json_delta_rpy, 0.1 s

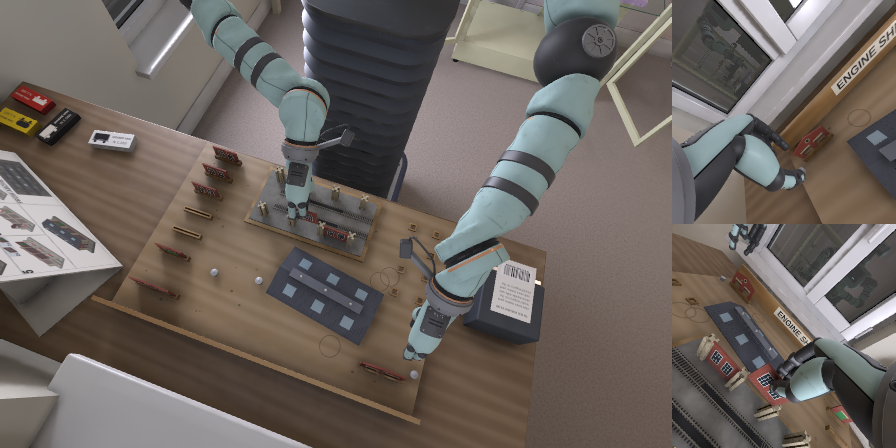R 495 -1 116, 9 7 -99, 99 9 9, 0, tips 13 34 104, 18 45 105, 3 44 105. L 662 254 148, 0 0 -100, -100 0 0, 20, tips 13 -17 104, 13 -62 106, 6 -36 62. Base. Camera 770 132 758, -39 -9 -92, -33 94 4

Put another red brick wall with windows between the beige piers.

{"right": {"position": {"x": 0.7, "y": -0.1, "z": -1.0}, "thumb": {"thumb_x": -1.4, "thumb_y": -0.2, "thumb_z": 0.1}}, "left": {"grip": 0.26}}
